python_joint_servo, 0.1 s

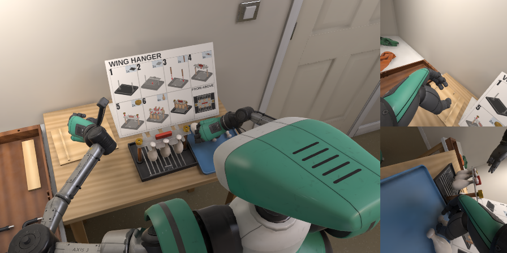R joints 48 41 -63 81 89 -44 -85, 547 -118 23, 47 5 -88, -9 100 1, 15, tips 15 26 124, 15 68 126, 6 43 74, -10 40 66, -22 39 60. L joints 50 63 -57 111 18 -63 134, 597 282 215, 66 -38 -64, -50 -87 1, 29, tips 15 -24 124, 24 -69 125, 6 -69 125, -10 -40 66, -22 -40 60. Torso joints 359. Base. Camera -262 342 1166, 59 -29 -76, -36 -93 8
right.servo_j([0.835, 0.713, -1.096, 1.412, 1.558, -0.762, -1.487])
right.gripper.move(0.015)
right.move_thumb(0.015, 0.026, 0.124)
right.move_index(0.015, 0.068, 0.126)
right.move_middle(0.006, 0.043, 0.074)
right.move_ring(-0.010, 0.040, 0.066)
right.move_little(-0.022, 0.039, 0.060)
left.servo_j([0.873, 1.099, -0.996, 1.931, 0.312, -1.095, 2.336])
left.gripper.move(0.029)
left.move_thumb(0.015, -0.024, 0.124)
left.move_index(0.024, -0.069, 0.125)
left.move_middle(0.006, -0.069, 0.125)
left.move_ring(-0.010, -0.040, 0.066)
left.move_little(-0.022, -0.040, 0.060)
torso.move(0.359)
base.move(0.000, 0.000, 0.000)

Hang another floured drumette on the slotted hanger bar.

right.servo_j([0.831, 0.708, -1.096, 1.405, 1.559, -0.758, -1.494])
right.move_thumb(0.016, 0.026, 0.124)
right.move_index(0.015, 0.067, 0.125)
right.move_little(-0.021, 0.039, 0.060)
left.move_index(0.024, -0.068, 0.125)
left.move_middle(0.007, -0.068, 0.125)
left.move_ring(-0.010, -0.040, 0.065)
left.move_little(-0.021, -0.040, 0.060)
